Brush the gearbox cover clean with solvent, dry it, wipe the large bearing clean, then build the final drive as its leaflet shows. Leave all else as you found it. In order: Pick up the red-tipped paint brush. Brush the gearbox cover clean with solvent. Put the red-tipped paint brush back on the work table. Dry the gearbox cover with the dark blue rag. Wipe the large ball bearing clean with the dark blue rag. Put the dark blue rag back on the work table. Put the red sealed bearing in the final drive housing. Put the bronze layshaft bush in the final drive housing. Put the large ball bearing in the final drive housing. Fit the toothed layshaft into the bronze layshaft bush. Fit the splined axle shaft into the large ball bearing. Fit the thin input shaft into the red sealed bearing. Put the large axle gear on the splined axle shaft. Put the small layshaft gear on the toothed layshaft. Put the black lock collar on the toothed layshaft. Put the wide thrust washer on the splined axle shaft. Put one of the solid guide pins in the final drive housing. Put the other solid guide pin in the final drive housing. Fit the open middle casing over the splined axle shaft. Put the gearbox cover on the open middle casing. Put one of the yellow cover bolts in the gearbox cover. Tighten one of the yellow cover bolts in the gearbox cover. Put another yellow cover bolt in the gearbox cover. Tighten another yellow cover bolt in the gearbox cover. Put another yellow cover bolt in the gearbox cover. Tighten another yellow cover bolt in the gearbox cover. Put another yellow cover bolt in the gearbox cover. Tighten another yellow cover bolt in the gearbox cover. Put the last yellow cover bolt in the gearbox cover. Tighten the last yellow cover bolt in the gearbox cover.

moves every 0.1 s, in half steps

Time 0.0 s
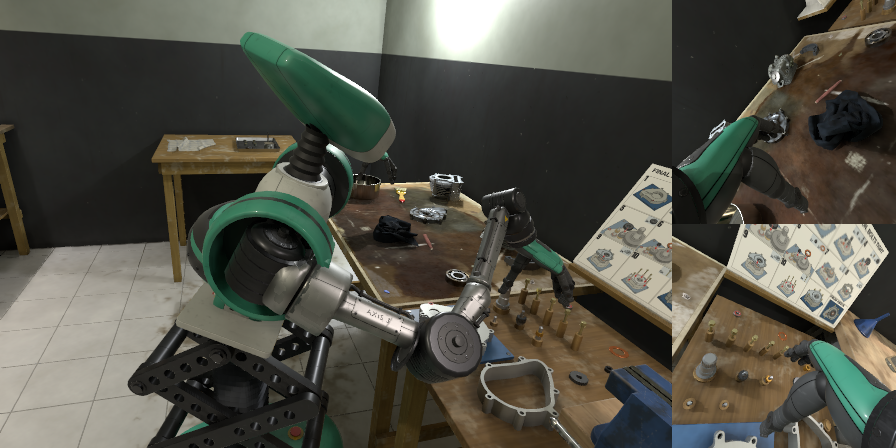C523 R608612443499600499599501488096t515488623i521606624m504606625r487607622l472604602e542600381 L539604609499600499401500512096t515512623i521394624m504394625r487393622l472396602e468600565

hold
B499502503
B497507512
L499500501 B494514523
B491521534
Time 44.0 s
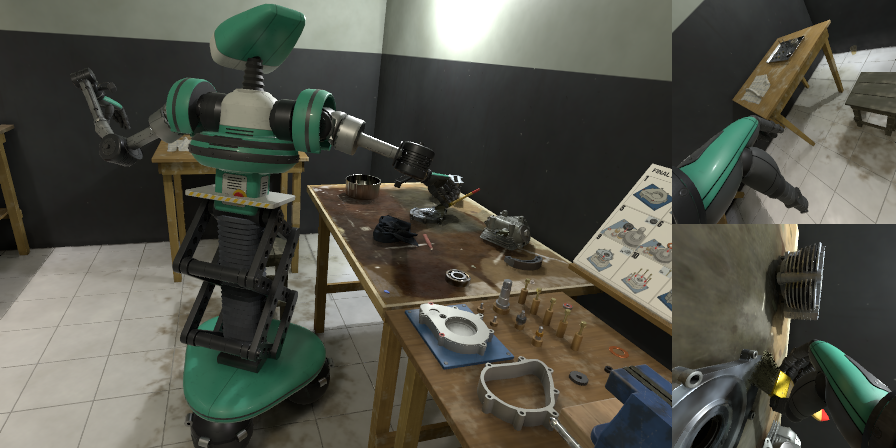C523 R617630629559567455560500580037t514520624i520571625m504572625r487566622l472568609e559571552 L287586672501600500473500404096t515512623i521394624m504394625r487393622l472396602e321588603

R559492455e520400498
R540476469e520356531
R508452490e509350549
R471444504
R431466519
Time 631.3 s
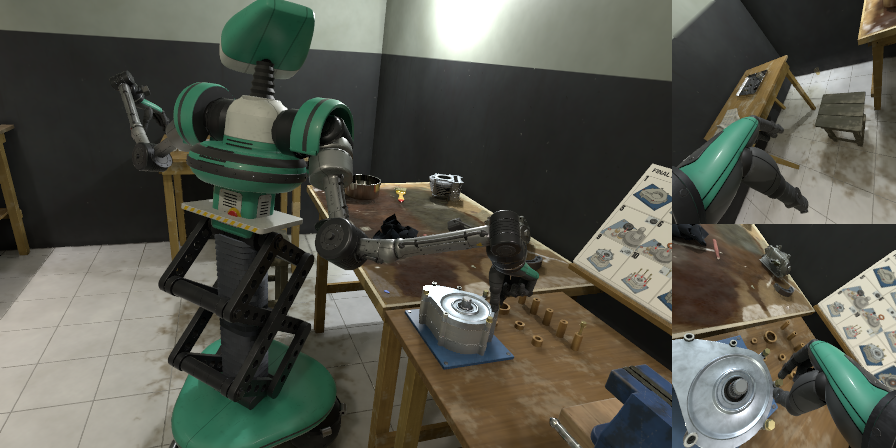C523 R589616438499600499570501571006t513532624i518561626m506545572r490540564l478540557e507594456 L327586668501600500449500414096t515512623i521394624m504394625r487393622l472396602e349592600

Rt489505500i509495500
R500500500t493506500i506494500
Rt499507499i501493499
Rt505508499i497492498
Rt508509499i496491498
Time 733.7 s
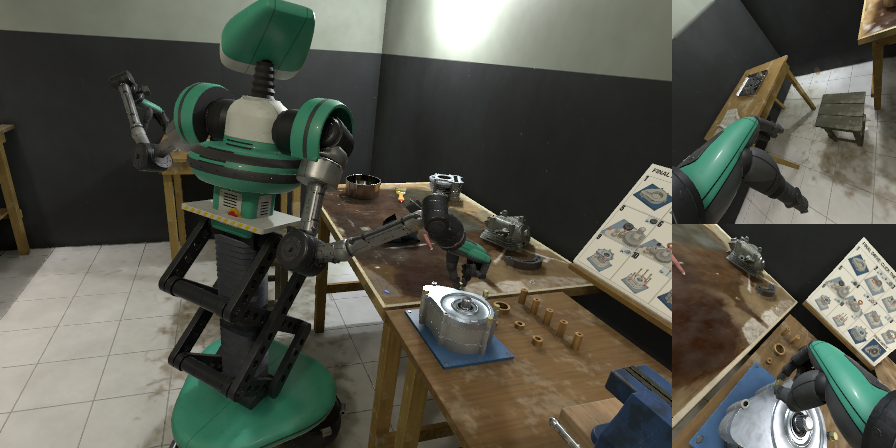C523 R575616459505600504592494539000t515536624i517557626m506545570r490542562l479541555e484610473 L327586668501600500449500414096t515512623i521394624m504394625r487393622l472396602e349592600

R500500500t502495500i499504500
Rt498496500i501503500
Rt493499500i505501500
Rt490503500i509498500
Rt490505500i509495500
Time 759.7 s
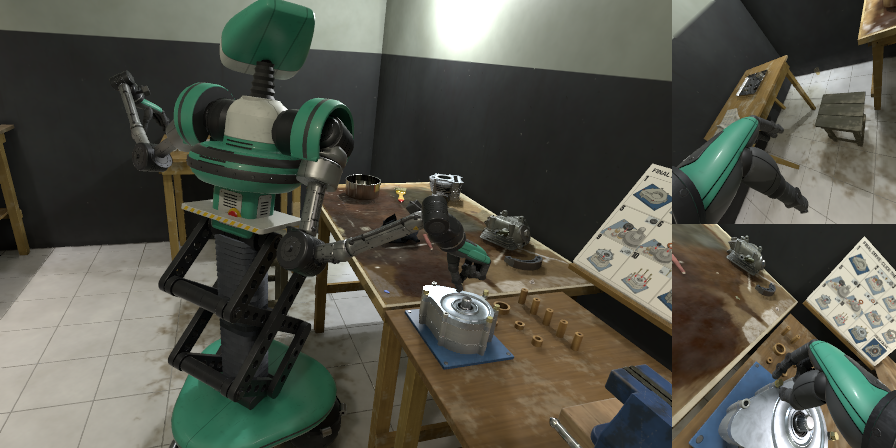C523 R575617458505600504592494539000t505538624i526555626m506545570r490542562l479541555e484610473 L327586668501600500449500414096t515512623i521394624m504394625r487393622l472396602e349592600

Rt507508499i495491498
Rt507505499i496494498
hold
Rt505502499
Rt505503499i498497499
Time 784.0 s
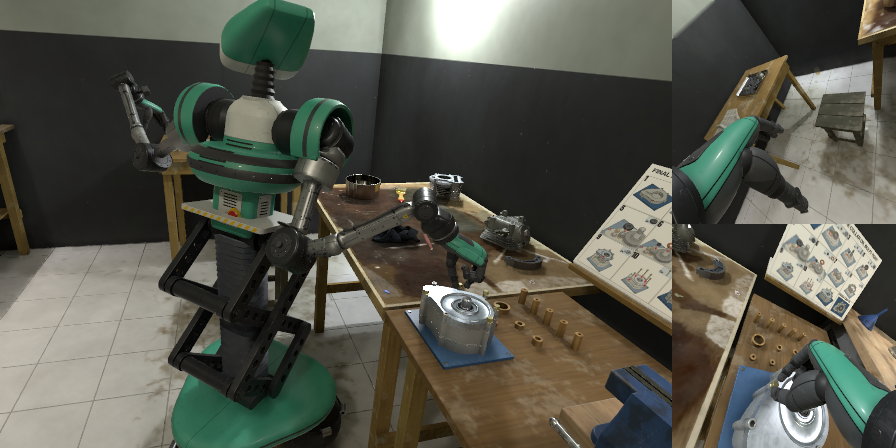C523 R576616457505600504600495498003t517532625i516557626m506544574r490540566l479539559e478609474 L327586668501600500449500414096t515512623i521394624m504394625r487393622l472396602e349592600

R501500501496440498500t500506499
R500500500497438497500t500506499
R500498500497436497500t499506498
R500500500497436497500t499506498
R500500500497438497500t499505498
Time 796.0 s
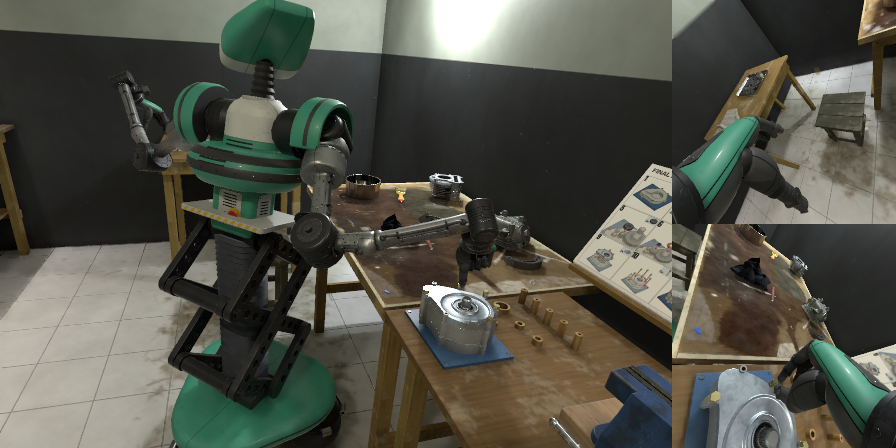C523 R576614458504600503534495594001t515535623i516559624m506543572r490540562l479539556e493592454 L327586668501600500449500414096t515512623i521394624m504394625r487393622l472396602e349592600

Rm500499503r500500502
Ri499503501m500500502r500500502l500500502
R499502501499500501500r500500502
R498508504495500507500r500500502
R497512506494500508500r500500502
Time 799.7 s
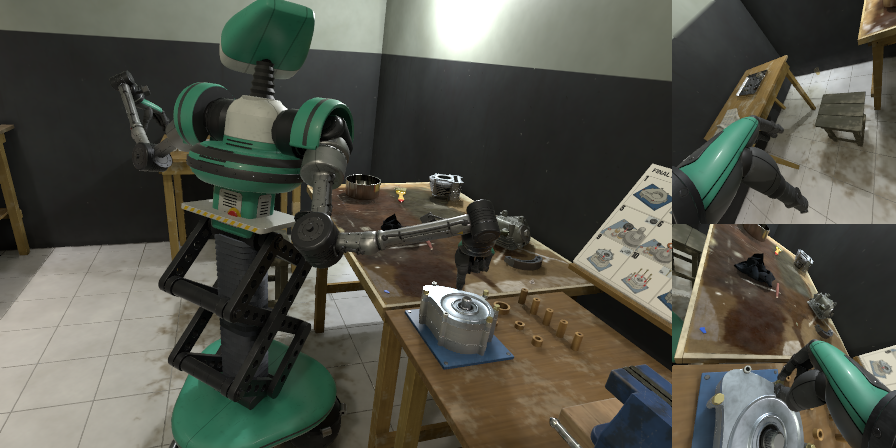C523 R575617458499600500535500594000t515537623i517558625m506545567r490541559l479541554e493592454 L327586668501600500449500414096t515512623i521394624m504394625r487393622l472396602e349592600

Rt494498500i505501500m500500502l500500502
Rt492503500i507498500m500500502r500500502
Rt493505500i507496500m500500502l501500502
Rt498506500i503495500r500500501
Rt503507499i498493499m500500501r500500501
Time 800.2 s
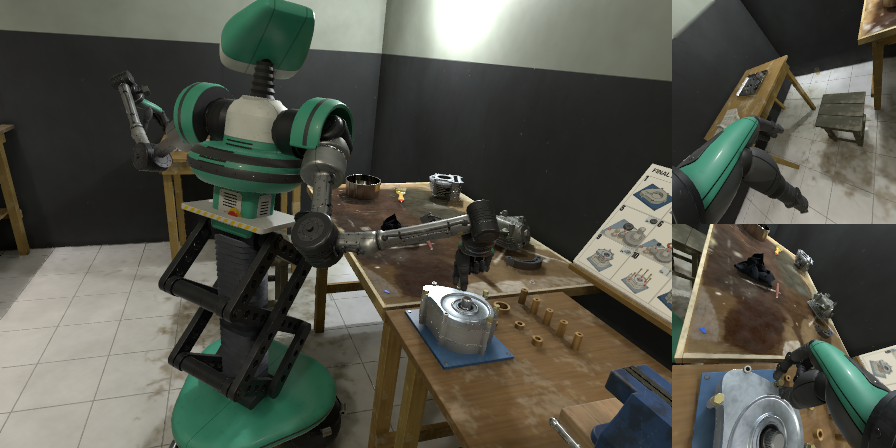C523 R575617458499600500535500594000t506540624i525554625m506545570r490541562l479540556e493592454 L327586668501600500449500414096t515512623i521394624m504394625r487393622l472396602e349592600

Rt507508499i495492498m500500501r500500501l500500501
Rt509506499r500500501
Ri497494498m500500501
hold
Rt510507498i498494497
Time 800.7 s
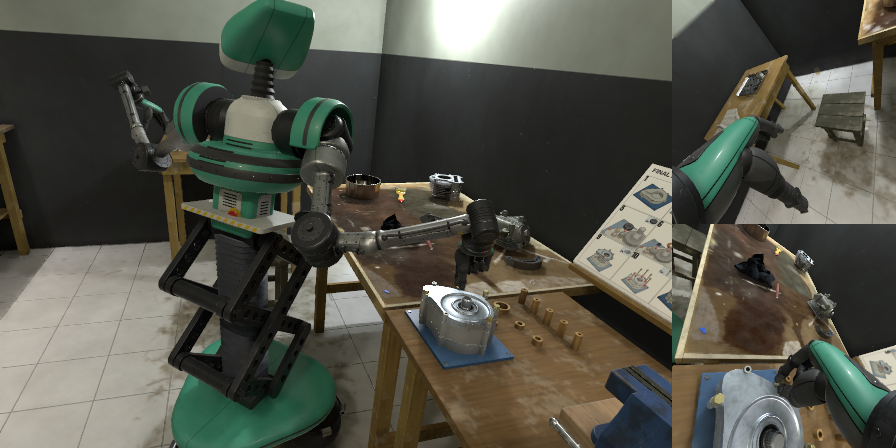C523 R575617458499600500535500594000t511541624i521552625m506545571r491541563l479540557e493592454 L327586668501600500449500414096t515512623i521394624m504394625r487393622l472396602e349592600

Ri498496498
Rt506507497r500500501
Ri498495498
Ri498495498l500500501
Rt502507497m500500501
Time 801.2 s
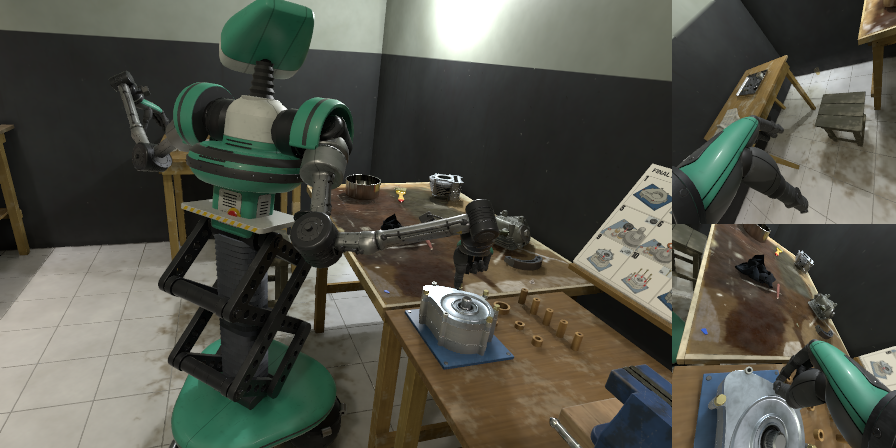C523 R574616459499600500534500594000t519542623i518551624m506545571r491541564l479540557e493592454 L327586668501600500449500414096t515512623i521394624m504394625r487393622l472396602e349592600

Rt498498500i498504501
Rt498496500i498506501
Rt499494500i499508501
Rt497495500
Rt494498500i504503500
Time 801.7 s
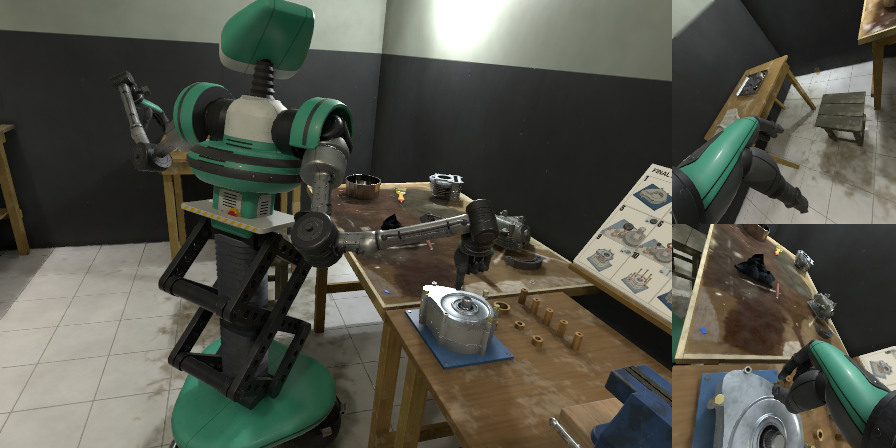C523 R575617459499600500535500594002t517535623i516559625m506545572r491541564l479540558e493592454 L327586668501600500449500414096t515512623i521394624m504394625r487393622l472396602e349592600

Rt490502500i507498500
R500498500t490505500i508496500
Rt495506500i505495500
Rt501507500i501493499
Rt506508499i497492498
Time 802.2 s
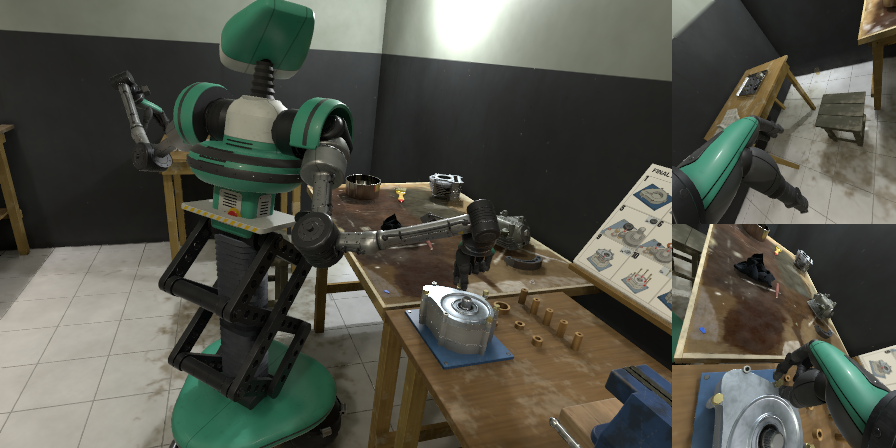C523 R575617458499600500535500594000t507540624i525554625m506545572r491541564l479540558e494592453 L327586668501600500449500414096t515512623i521394624m504394625r487393622l472396602e349592600

Rt508509498i495491497
Rt509506499i496494498
hold
Ri498494498
Rt509507498
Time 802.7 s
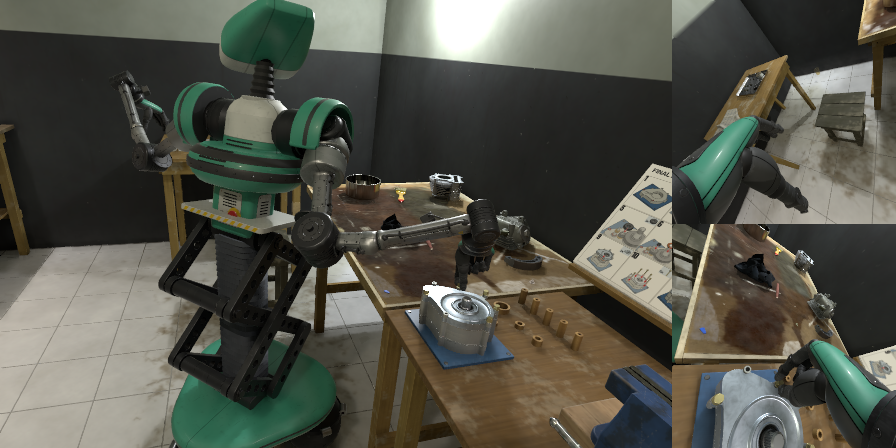C523 R575617459499600500534500594000t508540624i521555626m506545572r491541564l479540558e494592453 L327586668501600500449500414096t515512623i521394624m504394625r487393622l472396602e349592600

Ri498493497
hold
Rt509507498
Ri498493497
hold
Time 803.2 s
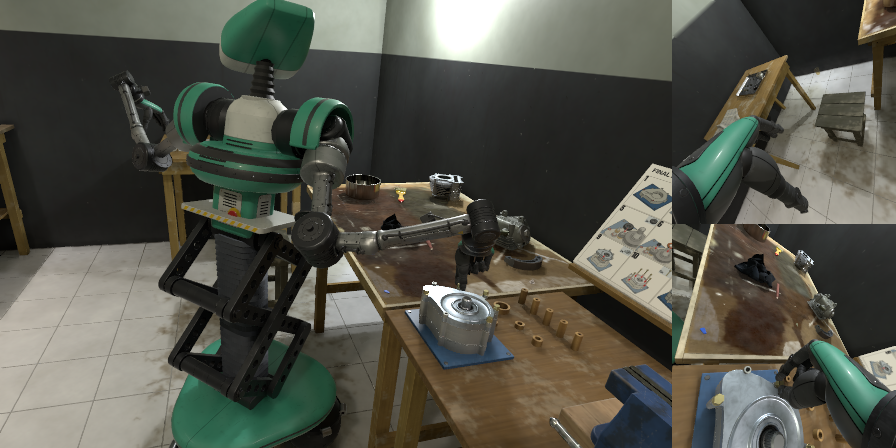C523 R575617459499600500534500594000t508539624i520556625m506545572r491541564l479540558e494592453 L327586668501600500449500414096t515512623i521394624m504394625r487393622l472396602e349592600

Rt504500499i500500499
Rt502498499i502502499
Rt502498500i503502500
Rt500499500i503501500
Rt498502500i503498500
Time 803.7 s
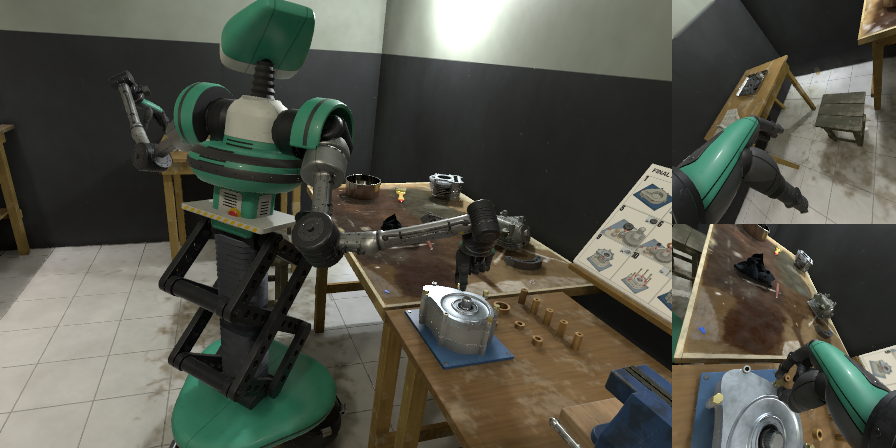C523 R575617458499600500535500594000t509537623i523558625m506545572r491541564l479540558e494592453 L327586668501600500449500414096t515512623i521394624m504394625r487393622l472396602e349592600

Rt497503500i503497500
Rt497503500
Rt501504500i500496499
Rt505506499i497494498
Rt508508499i496491498
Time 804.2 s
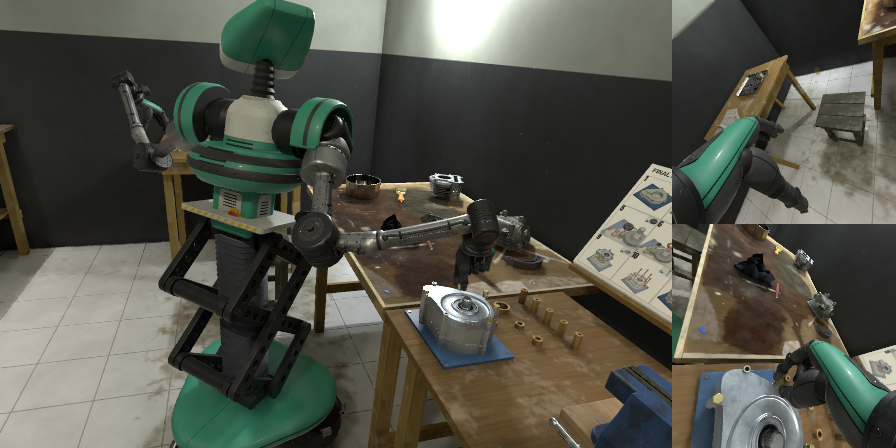C523 R575617458499600500535500594000t507541623i524554625m506545572r491541564l479540558e494592453 L327586668501600500449500414096t515512623i521394624m504394625r487393622l472396602e349592600

Rt509506499i496493498
Ri497494498
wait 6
Ri498493497
Rt507508498i498492497
Rt504504499i500496498
Rt501500499i503500499
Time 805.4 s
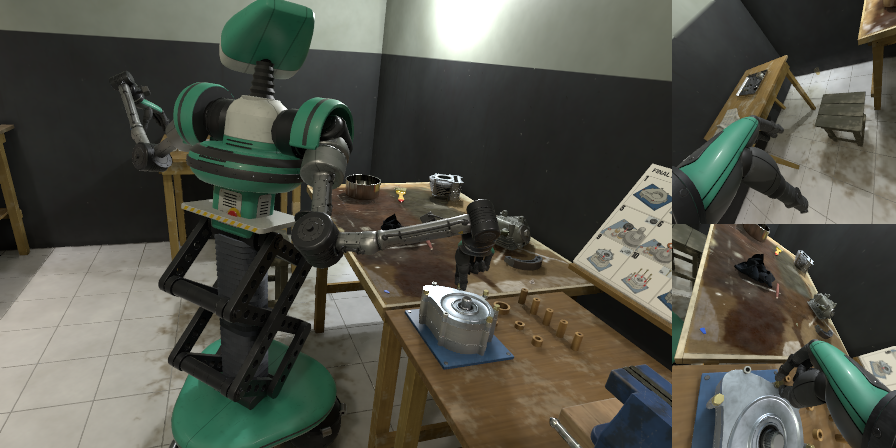C523 R575617459499600500534500594000t507540624i522555625m506545572r491541564l479540558e494592453 L327586668501600500449500414096t515512623i521394624m504394625r487393622l472396602e349592600

Rt500498499i503502499
Rt502497500i501503500
Rt504496500i497503500
Rt506497500i495503500
Rt506498500i494502500
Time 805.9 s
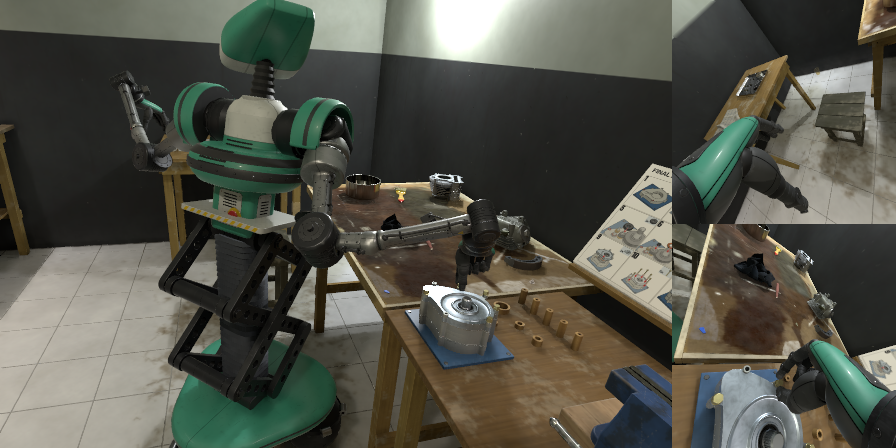C523 R575617459499600500535500594002t512536623i520560625m506545572r491541564l479540558e494592453 L327586668501600500449500414096t515512623i521394624m504394625r487393622l472396602e349592600

Rt499501500i500499500
Rt500500501i499499501m500499501r500499501l500499501
Rt502499501i497499500m500499502r499500502
Rt504495501i496503500r499500502
R500484500t502491501i497510500r500500501l500499501
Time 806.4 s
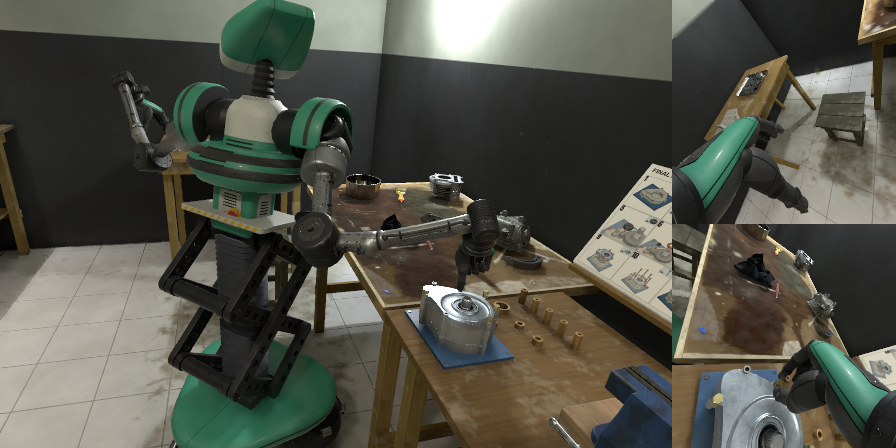C523 R575616459499600500535500594005t515532624i516561625m506544574r490541566l479539559e494592453 L327586668501600500449500414096t515512623i521394624m504394625r487393622l472396602e349592600

R499464496t501486500i498515500
R497442476t500484500i499517500
R494426449i500511500
R493416433t500493500
R493414430
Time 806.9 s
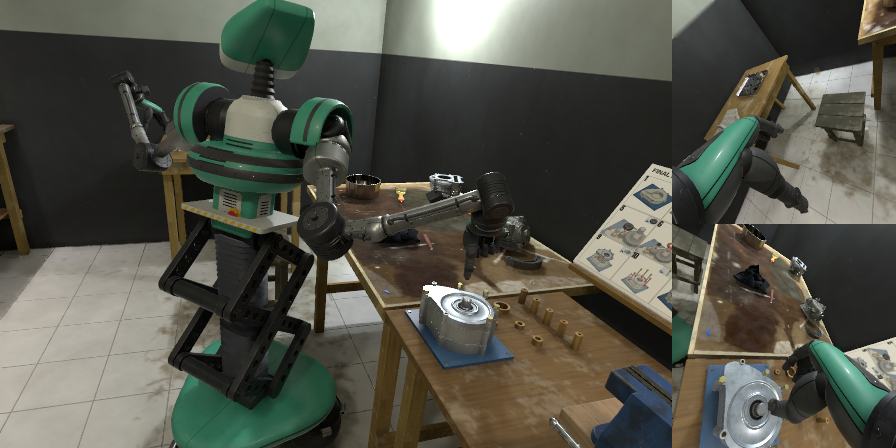C523 R574599448500600500535500594032t515515625i515579626m506544574r490540566l478539560e497584449 L327586668501600500449500414096t515512623i521394624m504394625r487393622l472396602e349592600

R494428443
R496448460
R498472477
hold
hold
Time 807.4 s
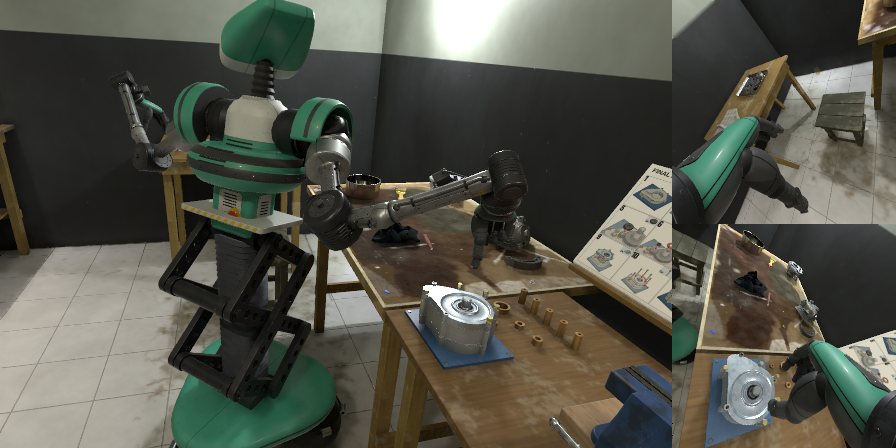C523 R573589440500600500535500594032t515514625i515579626m506544574r490540566l478539560e500576446 L327586668501600500449500414096t515512623i521394624m504394625r487393622l472396602e349592600

R500500500
hold
hold
hold
hold
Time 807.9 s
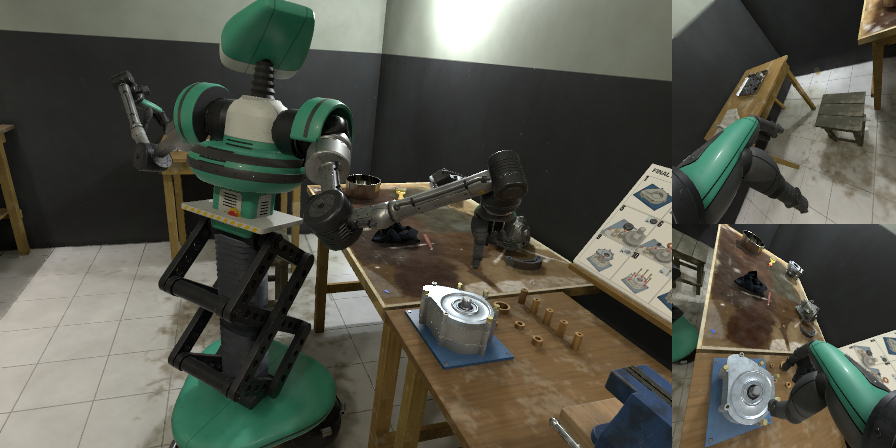C523 R573589440499600500535500594032t515514625i515579626m506544574r490540566l478539560e500576446 L327586668501600500449500414096t515512623i521394624m504394625r487393622l472396602e349592600

hold
hold
hold
hold
hold
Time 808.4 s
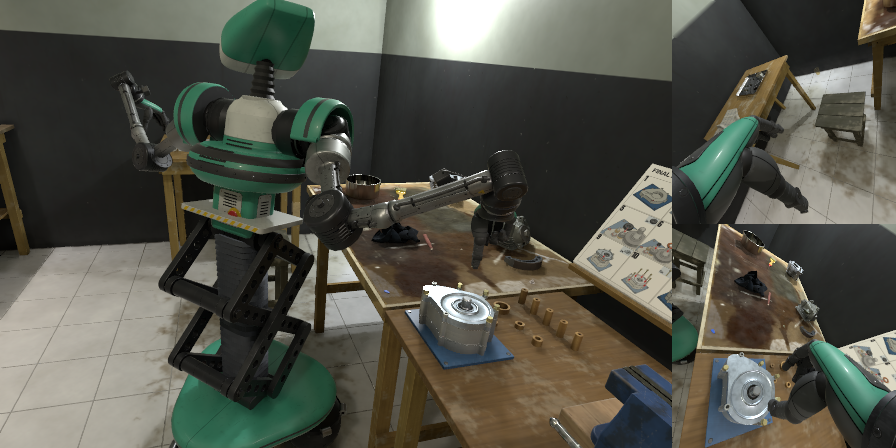C523 R573589440499600500535500594032t515514625i515579626m506544574r490540566l478539560e500576446 L327586668501600500449500414096t515512623i521394624m504394625r487393622l472396602e349592600

done
